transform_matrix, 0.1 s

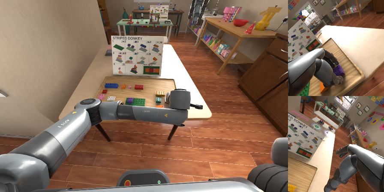R 644 -242 1152, 0 0 -100, 95 -30 0, 96, tips 17 -13 122, 29 106 123, 6 107 125, -18 107 121. L 469 -187 761, 3 -1 -100, -98 18 -3, 38, tips 17 -20 123, 26 -74 125, 6 -73 124, -13 -40 66. Base. Camera 129 -4 1224, 68 -3 -73, -5 -100 0
right matrix: 0.304 0.953 0.000 0.644 0.953 -0.304 0.001 -0.242 0.001 0.000 -1.000 1.152; gripper: 0.096; thumb: 0.017 -0.013 0.122; index: 0.029 0.106 0.123; middle: 0.006 0.107 0.125; ring: -0.018 0.107 0.121
left matrix: -0.180 -0.983 0.033 0.469 -0.984 0.180 -0.011 -0.187 0.005 -0.034 -0.999 0.761; gripper: 0.038; thumb: 0.017 -0.020 0.123; index: 0.026 -0.074 0.125; middle: 0.006 -0.073 0.124; ring: -0.013 -0.040 0.066
base: 0.000 0.000 0.000

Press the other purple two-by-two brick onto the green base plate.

right matrix: 0.304 0.953 -0.001 0.644 0.953 -0.304 0.001 -0.242 0.000 -0.001 -1.000 1.152
left matrix: -0.179 -0.983 0.029 0.469 -0.984 0.179 -0.010 -0.187 0.005 -0.030 -1.000 0.760; middle: 0.006 -0.074 0.124
